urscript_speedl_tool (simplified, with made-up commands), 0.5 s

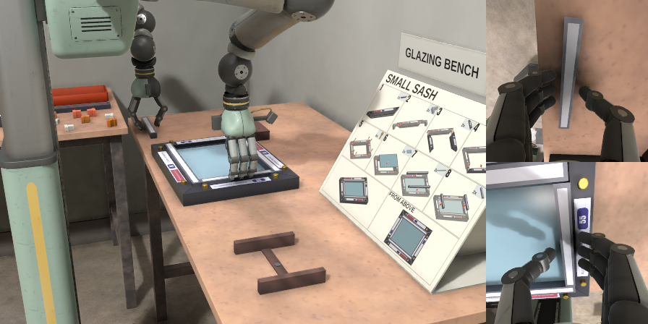R -18 490 1260, 1 100 -1, 33 -1 -94, 31, tips 0 -26 145, 23 24 147, 0 23 147, -23 24 147. L -305 522 1746, 0 100 1, 95 0 31, 34, tips 0 27 144, 23 -25 146, 0 -24 146, -23 -24 147. Base. Camera 548, 0 35 94, 100 1 0

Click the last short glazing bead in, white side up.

right: speedl(in_tool([0.000, 0.000, 0.000, 0.00, 0.00, 0.00]), a=5)
right: rq_move(188)
right: set_thumb([0.000, 0.000, 0.000])
right: set_index([0.000, 0.000, 0.000])
right: set_middle([0.000, 0.000, 0.000])
right: set_ring([0.000, 0.000, 0.000])
left: speedl(in_tool([0.000, 0.000, 0.007, 0.00, 0.00, 0.00]), a=5)
left: rq_move(218)
left: set_thumb([0.000, -0.009, 0.000])
left: set_index([0.000, 0.014, 0.000])
left: set_middle([0.000, 0.014, 0.000])
left: set_ring([0.000, 0.014, 0.000])
set_base([0.000, 0.000, 0.000])
